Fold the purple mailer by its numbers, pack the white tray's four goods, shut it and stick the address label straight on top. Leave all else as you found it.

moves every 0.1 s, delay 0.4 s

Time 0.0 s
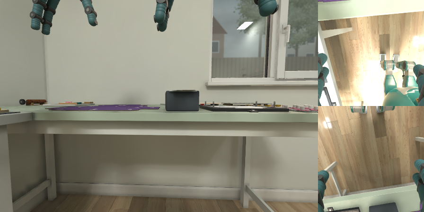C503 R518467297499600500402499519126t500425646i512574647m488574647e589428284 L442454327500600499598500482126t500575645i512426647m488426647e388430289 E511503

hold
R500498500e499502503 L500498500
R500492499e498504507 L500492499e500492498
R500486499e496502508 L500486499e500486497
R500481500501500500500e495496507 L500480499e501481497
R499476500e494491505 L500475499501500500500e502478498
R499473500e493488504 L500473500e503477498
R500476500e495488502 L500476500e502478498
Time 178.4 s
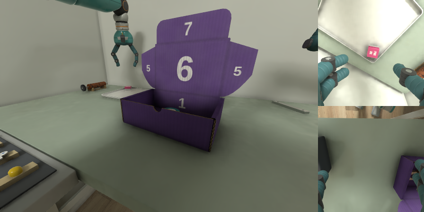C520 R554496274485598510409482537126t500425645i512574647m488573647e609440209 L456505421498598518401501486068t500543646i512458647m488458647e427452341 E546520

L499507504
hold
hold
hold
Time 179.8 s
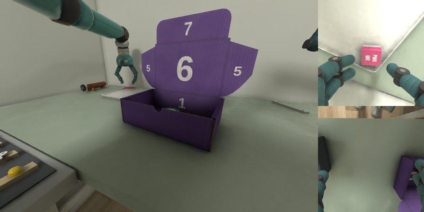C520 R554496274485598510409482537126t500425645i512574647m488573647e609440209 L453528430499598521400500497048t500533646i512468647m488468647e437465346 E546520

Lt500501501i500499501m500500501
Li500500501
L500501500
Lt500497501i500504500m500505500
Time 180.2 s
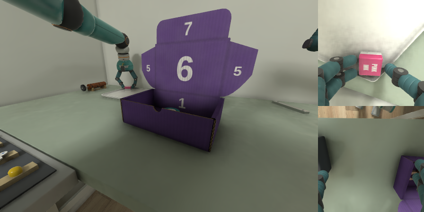C520 R554496274485598510409482537126t500425645i512574647m488573647e609440209 L453534430499598521400500497041t500529645i512471646m488472646e437468346 E546520

Lt500496501i500506500m500506500
Lt500495500m500506499
Li500506500m500503500
Lt500498499i500501499m500502499
Lt500494499i500504499m500505499
Lt500490497i500507498m500508498
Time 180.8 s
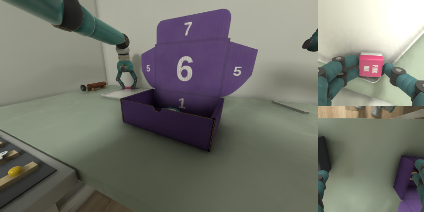C520 R554496274485598510409482537126t500425645i512574647m488573647e609440209 L453534430499598521400500497035t500526646i512474647m488475647e437468346 E546520

Lt500487496i500509497m500510497
Lt500488496
L500497500
L500492500
L500485500
L500481500
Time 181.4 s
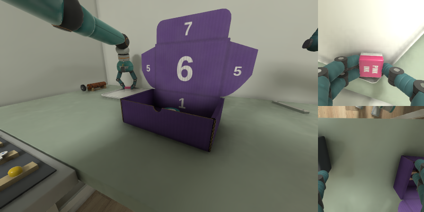C520 R554496274485598510409482537126t500425645i512574647m488573647e609440209 L453534430499598521400500497030t500524646i512476646m488477647e437468346 E546520

L500479500500501500500
L500480500e500489500
L500487500e500491499
hold
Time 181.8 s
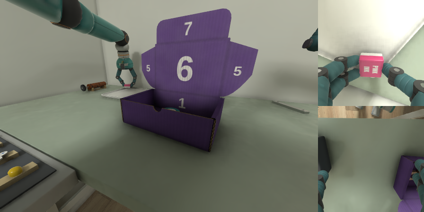C520 R554496274485598510409482537126t500425645i512574647m488573647e609440209 L453529430499598521400500497030t500524645i512476646m488477647e436467346 E546520

hold
hold
L501492491500497500500
L501482481500494500500
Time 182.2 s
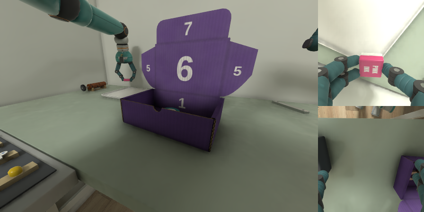C520 R554496274485598510409482537126t500425645i512574647m488573647e609440209 L453523430499598521400500497030t500524645i512476646m488477647e436463346 E546520

L499473472500491500500
L500470465500489500500
L500471459500488500500
L500474455499487500500
L500480453499487500500
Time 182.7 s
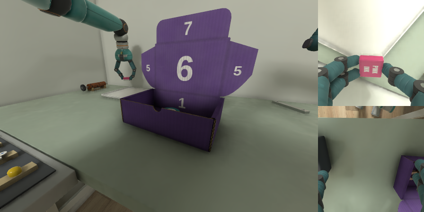C520 R554496274485598510409482537126t500425645i512574647m488573647e609440209 L453519426498598521400500493030t500524645i512476646m488477647e430459343 E546520

L500486451499487499500
L500492449499488499500
L501497448499488500500
L504499449499487500500
